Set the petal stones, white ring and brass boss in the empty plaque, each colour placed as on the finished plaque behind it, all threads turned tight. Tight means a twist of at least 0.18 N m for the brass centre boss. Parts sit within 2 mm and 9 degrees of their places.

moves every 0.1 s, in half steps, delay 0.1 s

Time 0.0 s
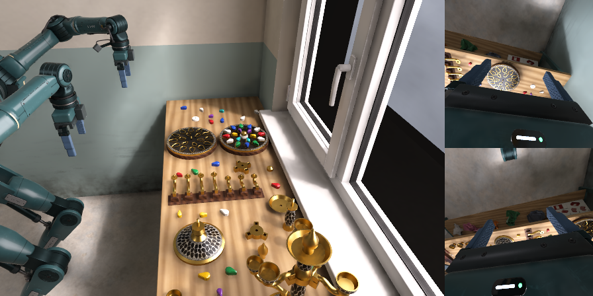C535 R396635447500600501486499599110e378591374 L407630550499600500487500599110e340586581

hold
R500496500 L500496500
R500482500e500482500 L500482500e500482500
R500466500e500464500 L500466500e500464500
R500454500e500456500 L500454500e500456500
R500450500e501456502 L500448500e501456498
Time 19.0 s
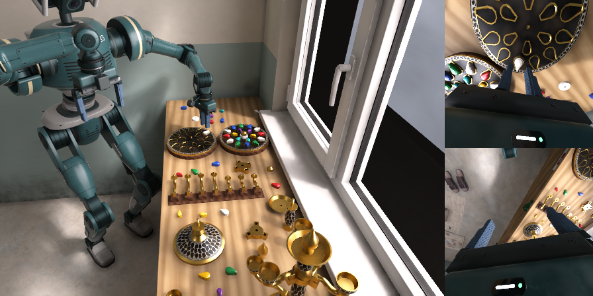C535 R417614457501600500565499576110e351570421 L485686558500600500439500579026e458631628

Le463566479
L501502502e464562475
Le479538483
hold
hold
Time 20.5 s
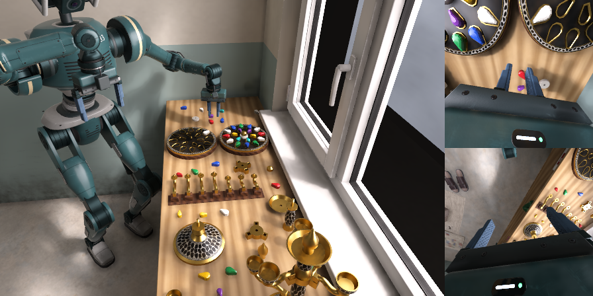C535 R418614457501600500565499576110e351570421 L495686586500600499400500496029e439640635

L528500577501408502500e479498512
L528502575502410501500
L527502573502410499500e487502506
L528500575500410500500e492494509
L526502578500408500500e494504500
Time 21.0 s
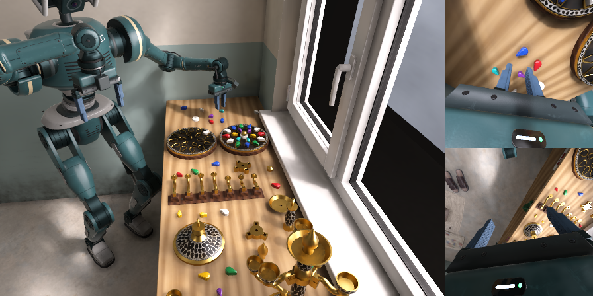C535 R417614457501600500565499576110e351570421 L503686607500600499439499421029e435640638

L523508574501410502500e495514491
L512526563502426501500e490520488
L500542550502444499500
L491544527500468500500
L488536510500488500500
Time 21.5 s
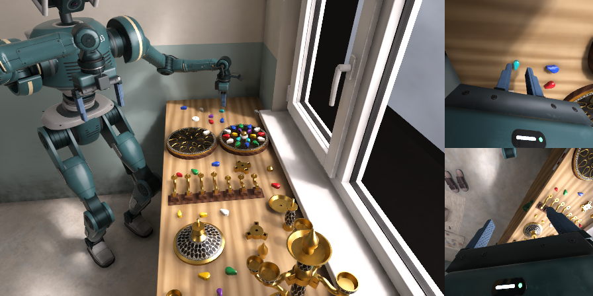C535 R417614457501600500565499576110e351570421 L505693622499600499496499400029e431645635

L490524501502496499500
L493512498
L498506499
hold
hold
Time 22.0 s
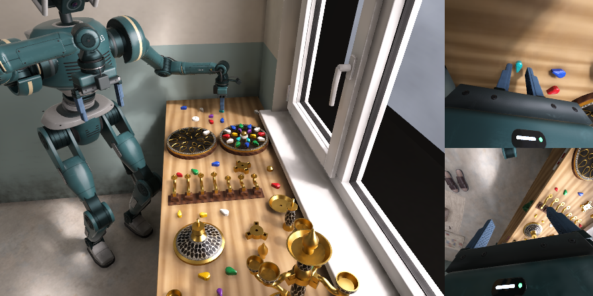C535 R418614457501600500565499576110e351570421 L503697622499600500498500400029e430646635

hold
L500508500500502500500
L500516500
L500520500500502500500
L500518500
L500514500
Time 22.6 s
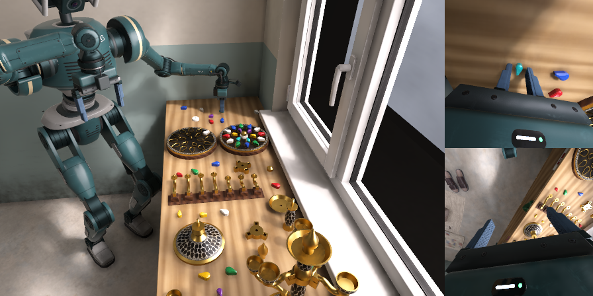C535 R418614457501600500564499576110e351570421 L503701622499600500496500400029e429647634

L500508500
hold
hold
L501500502500500500479
hold
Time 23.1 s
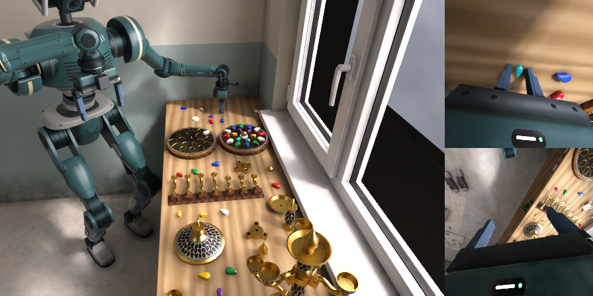C535 R417614457501600500565499576110e351570421 L503702622499600500496500400026e429647634

hold
hold
hold
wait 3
L499490498
L501476496
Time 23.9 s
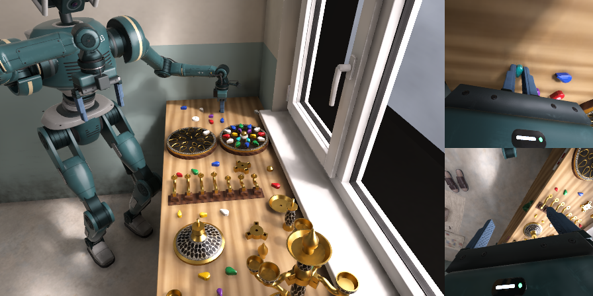C535 R418614457501600500565499576110e351570421 L503702622499600500496500400014e429647634

L501458489500502500500
L501446475500504500500e509494502
L503446445500514500500e520484505
L506454417500524500500e536472509
L508474396500536500500
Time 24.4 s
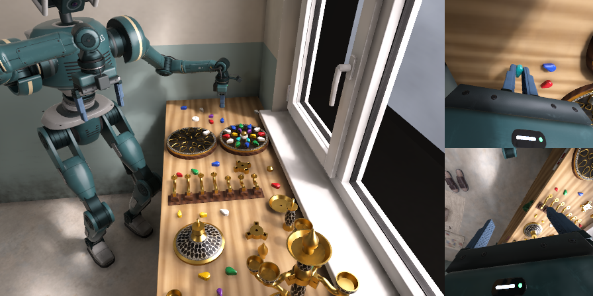C535 R417613457501600500565499576110e351569421 L504689613500600500488500401014e434642636

L508490383498544501500
L505498380498546501500
L501500379498546501500
L492500377498546501500e550510455
L479500381498546499500e540518449
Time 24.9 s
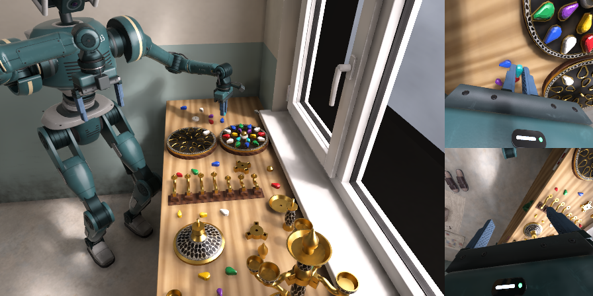C535 R417614457501600500565500576110e351569421 L505687582499600501450500414014e449641628

L461500386499546498500e537504460
L446500391500548500500e533502464
L436500398498546501500e523512458
L431500403498544501500e523510458
L433500411498540501500e525508456
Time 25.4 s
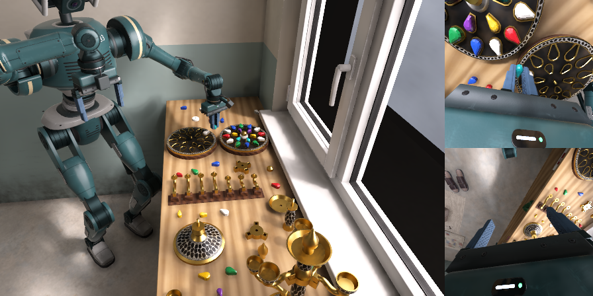C535 R418613457501600500565500576110e351569421 L491687552500600501417500444014e457643616

L438504420498532501500e525506456
L446508434498520501500e515510458
L457510452501508502500
L471512473501504502500
L484512488
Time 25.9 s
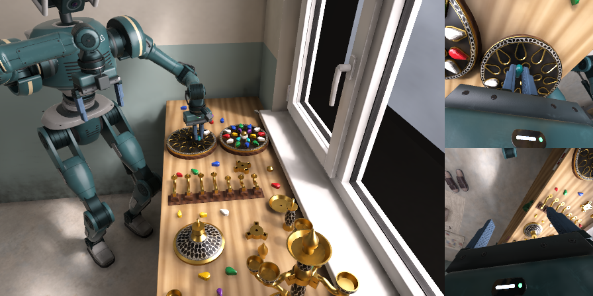C535 R417614457501600500565499576110e351569421 L477689534499600501407500462014e460647606

L493508498
L496504501
hold
L500502500
hold
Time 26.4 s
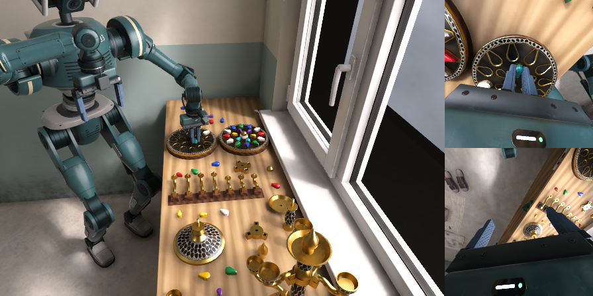C535 R417614457501600500564499576110e351570421 L475691534499600500407500463014e460647606

L500500500
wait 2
L499506502
L496512507499498498500
L494516510
L494518508
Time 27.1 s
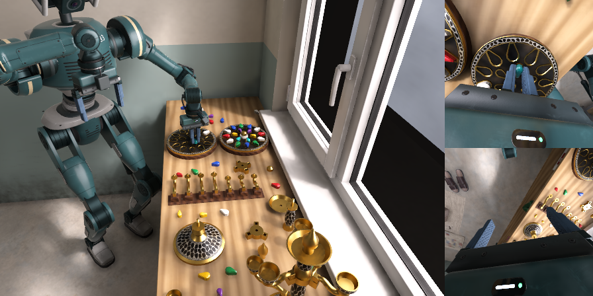C535 R418614457501600500565499576110e351570421 L475693535500600500408500462014e459648607

L497516505
L499510502
L500504500
L500504500
hold
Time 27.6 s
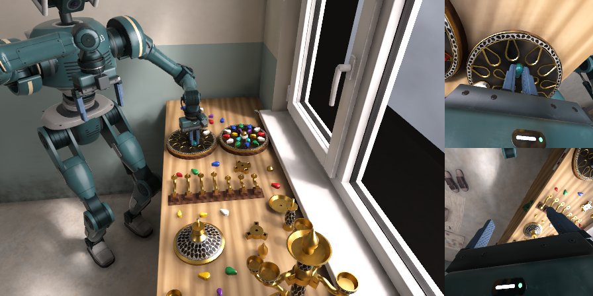C535 R417614457501600500565499576110e351569421 L474695536500600500408500462014e458648608

hold
hold
hold
L502500499500500500510
L502500499500500500507
hold
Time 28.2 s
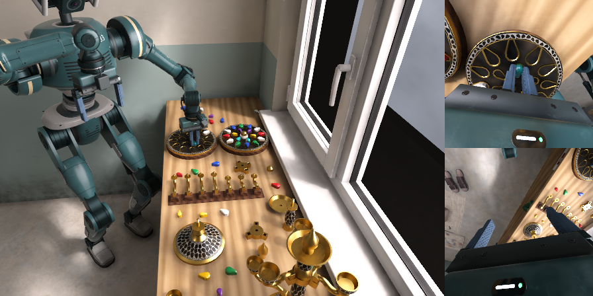C535 R417614457501600500565499576110e351570421 L474696536500600500408500462021e458648608

hold
L500494500
L501484502
L506474513500498500513
L514468534500494500500
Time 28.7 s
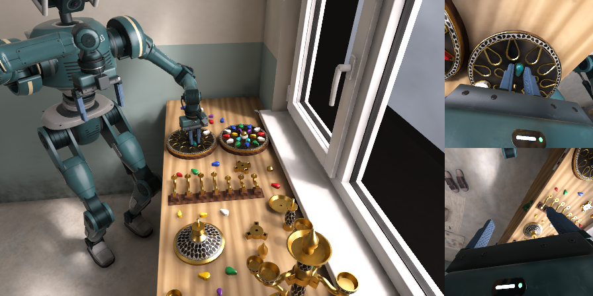C535 R417614457501600500565499576110e351570421 L475692537500600500408500461027e459646609

L521472552500474500500
L529486565500444500500
L530496570501422502500e474482555
L530500568499414502500e470488548
L529500565500412500500e470490542
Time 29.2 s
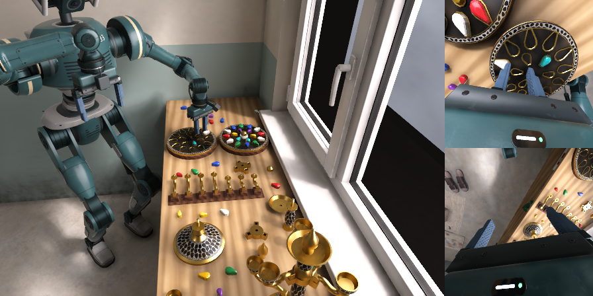C535 R418614457501600500564499576110e351569421 L482688553499600499441499419034e455640623

L529500565502410499500e469492538
L529500565500412500500e467498530
L527502567501412502500e464504527
L527502567501410502500e464510519
L529500565502410499500e464514512
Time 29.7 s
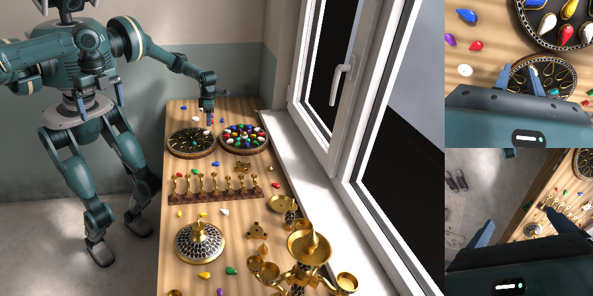C535 R417614457501600500565499576110e351570421 L490688571499600499522499402034e445640631

L529500565502412499500e466518505
L526502563501414502500e474508510
L527502565501412502500e483496513
L529500565502412499500e483504507
L530506560502418499500
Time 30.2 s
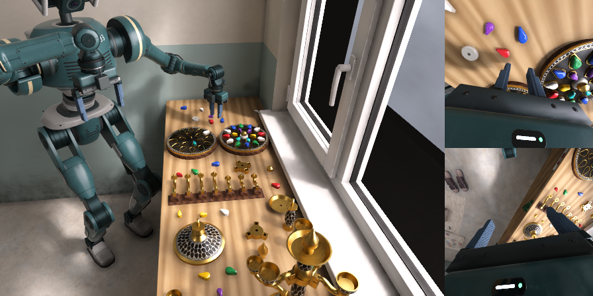C535 R417614457501600500565499576110e351570421 L498689589500600499588500452034e438643634

L528520556500432500500
L525528538500452500500
L516534514502476499500
L508530498
L502518493500500500500
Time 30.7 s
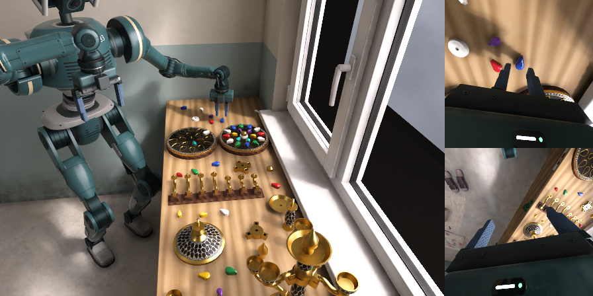C535 R418614457501600500565499576110e351570421 L503696597500600500599500489034e436646631

L503508495
L501504498
hold
hold
L500510500500498500500
L500518500
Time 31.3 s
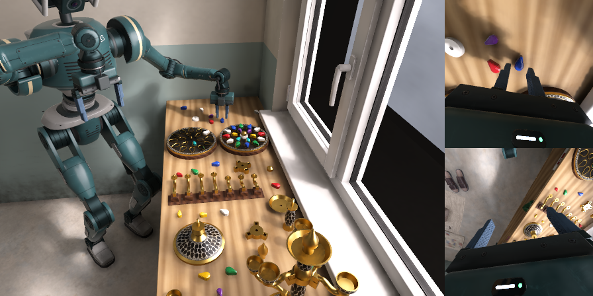C535 R417614457501600500565499576110e351570421 L503697597500600500599500488034e437647630

L500520500502498499500
L500518500
L500514500
L500508500
hold
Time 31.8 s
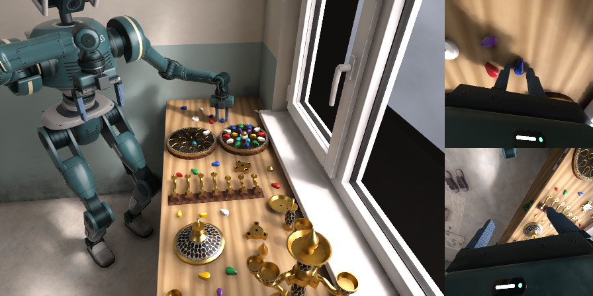C535 R418614457501600500565499576110e351570421 L503702597500600500599500490034e436648630

hold
L500500500500500500477
hold
hold
hold
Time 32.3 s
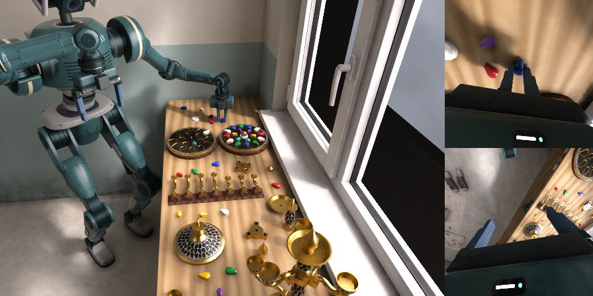C535 R417614457501600500565499576110e351570421 L503702597500600500599500490019e436648630

hold
hold
L500490500
L500476500
L497456497
L490444488501504502500
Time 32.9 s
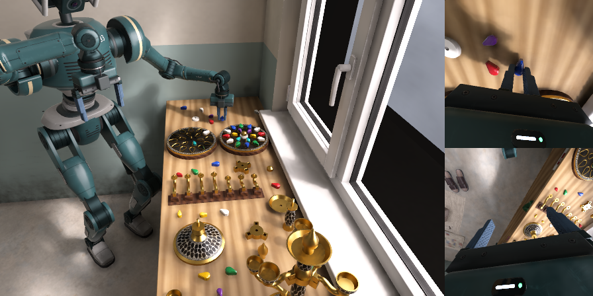C535 R418614457501600500565499576110e351570421 L503697596500600500599500490019e437647631

L472444468501512502500e508472521
L454456447498518501500e507470523
L441476432498522501500e508472521
L435494425498522501500e509486508
L434500423499522502500
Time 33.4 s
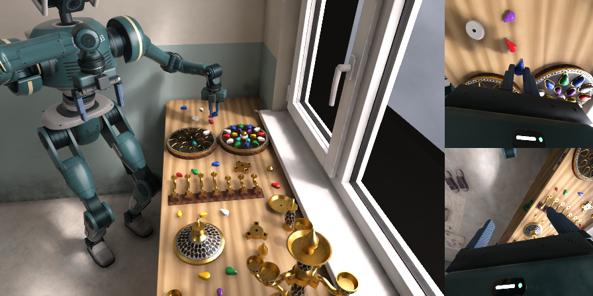C535 R417614457500600500565500576110e351570421 L490687582500600500596500473019e439640635

L437502424498522501500
L448506436500516500500e514508484
L463512450500510500500e523494492
L478514467e519492495
L488512480
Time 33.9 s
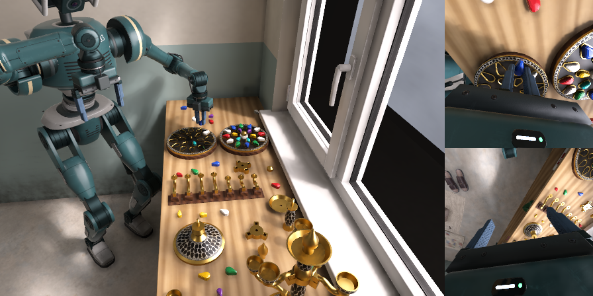C535 R418614457501600500565500576110e351569421 L478689566500600501592500461019e443641632

L495508491
L499504496
hold
L500502500
hold
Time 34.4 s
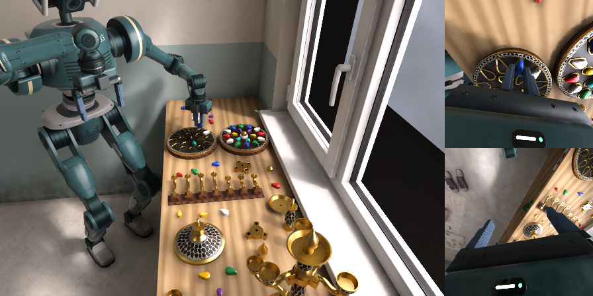C535 R417614457501600500564499576110e351569421 L477691565500600500592500461019e443642631

hold
hold
L499506496
L498514492
L499518490
L497518490
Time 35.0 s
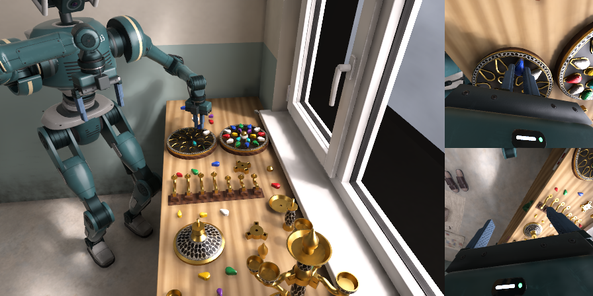C535 R417614457501600500565499576110e351569421 L477693564499600500592501461019e443643630

L498514494
L499508498
L500504500
L500504500
hold
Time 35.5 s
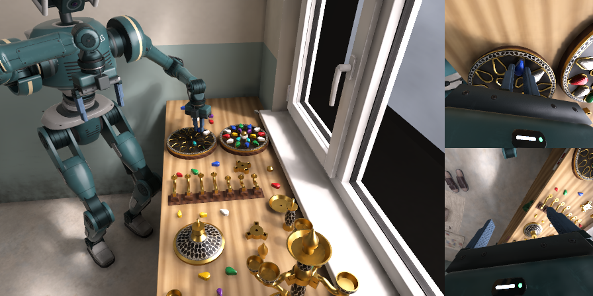C535 R417614457501600500565499576110e351569421 L477696563500600500592500461019e443644629

hold
L500502500500500500510
L500502500500500500507
hold
hold
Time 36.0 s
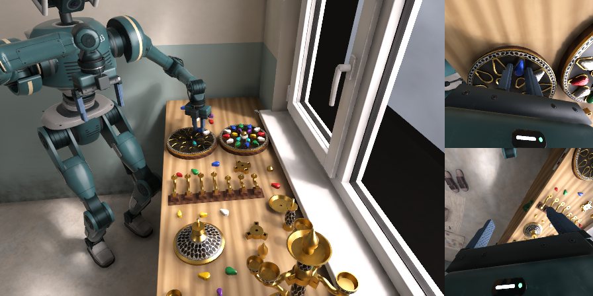C535 R417614457501600500565499576110e351569421 L477696563500600500592501461026e443644629

L500494500
L502484501
L513474511500500500508
L526468524
L546472543501492498500
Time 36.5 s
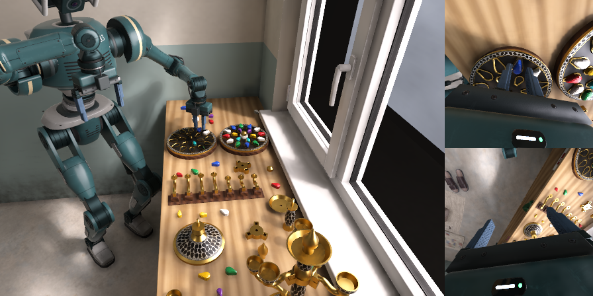C535 R417614457501600500565499576110e351569421 L480691565500600500592501461034e444641631

L564484563503480495500
L575494574504470493500
L582500576504464491500
L585500580505462488500
L586500582505460488500
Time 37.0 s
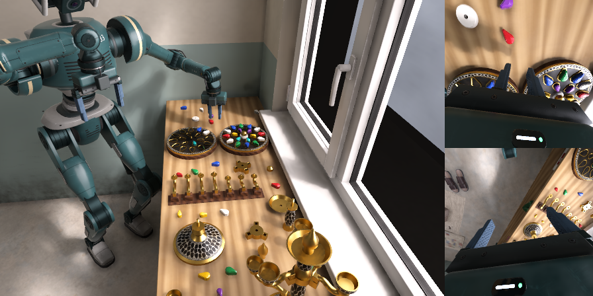C535 R417614457501600500565499576110e351569421 L500688585506600504599494488034e443637635

L584500582503458489500
L585500580502458487500
L585500580502460485500
L585500580502460485500
L587500579502460485500
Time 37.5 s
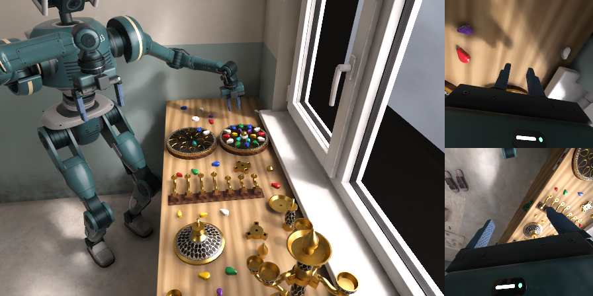C535 R417614457501600500565499576110e351569421 L523689607515598510595483527034e447635634

L587502579499460484500
L582510568500466485500
L574524548499476490500
L559530525500486494500
L541532507501494496500
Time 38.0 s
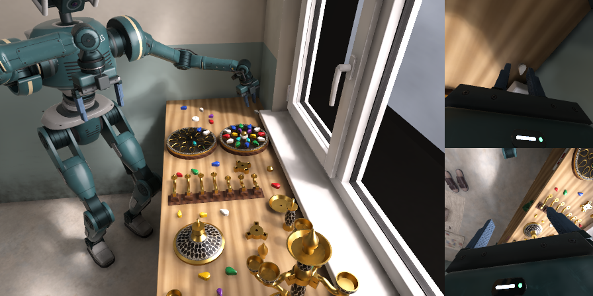C535 R418614457501600500565499576110e351569421 L544693623521597514582474552034e458634625

L526526497501498498500
L513516496
L508508498
hold
hold
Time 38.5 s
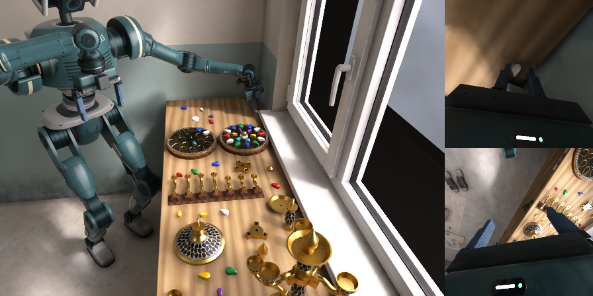C535 R418614457501600500565499576110e351569421 L548697623522596515581473552034e461635621

hold
L503504495499502498500
L506510490
L504510493
L503508497
L500514500
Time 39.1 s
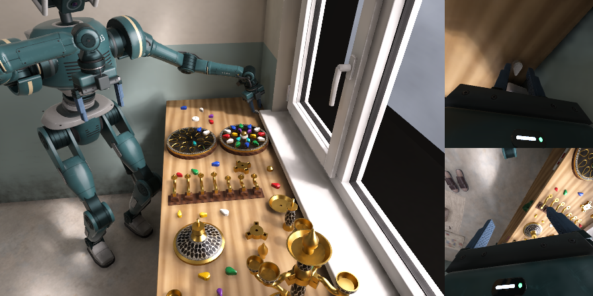C535 R418614457501600500565499576110e351569421 L549699621523596514581473552034e462636619

L500518500
L500512500
L500506500
hold
L500504500500500500477
hold
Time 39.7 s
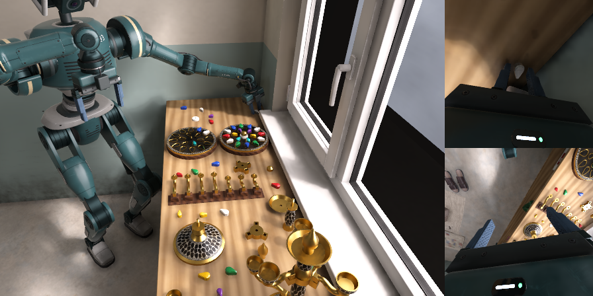C535 R417614457501600500565499576110e351569421 L549701621523596514581473551034e462637618

hold
hold
hold
hold
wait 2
L500492500
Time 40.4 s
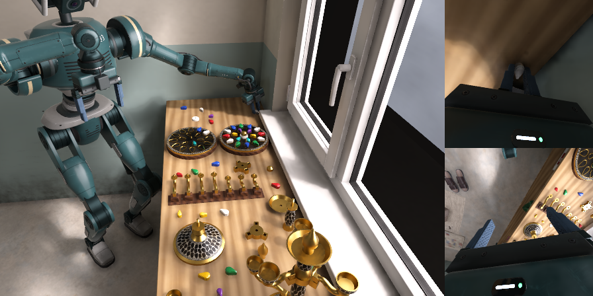C535 R417614457501600500565499576110e351569421 L549701621523596514581473551020e462637618

L500478500500502500500
L497458497502506501500
L491442490503512503500
L478446473510538507500e485486529
L467456455518564512500
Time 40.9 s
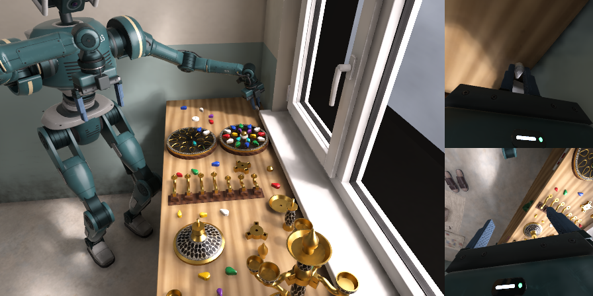C535 R417614457501600500565499576110e351569421 L547691620523596515586473544019e460633624

L461474451521582515500
L462492453522592519500
L464500454522596519500
L467500455522596519500
L467500455522594519500
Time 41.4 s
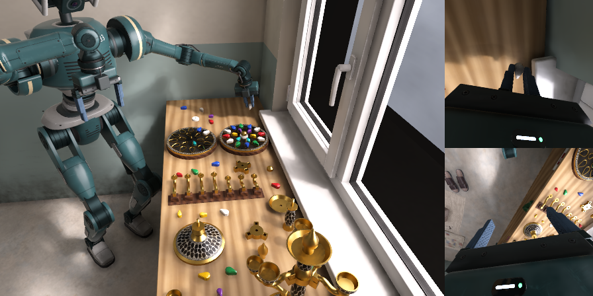C535 R418614457501600500565499576110e351569421 L537687606521596516591487461019e458627631

L465500456522594519500
L464500454522596519500e505484505
L467500455522596519500
L467500455521594521500
L465500456521594521500
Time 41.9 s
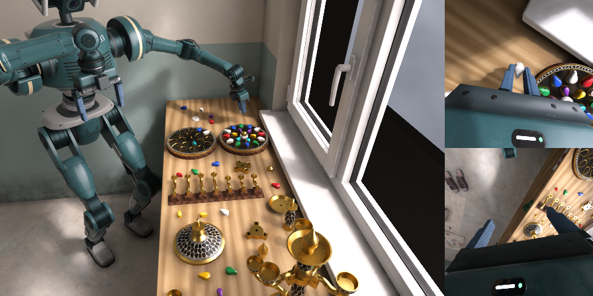C535 R417614457501600500565499576110e351570421 L527687594519596519524514404019e460622631

L464500454521596521500
L467500455519596522500
L467500455519594522500
L465500456519594522500
L465500456519596522500
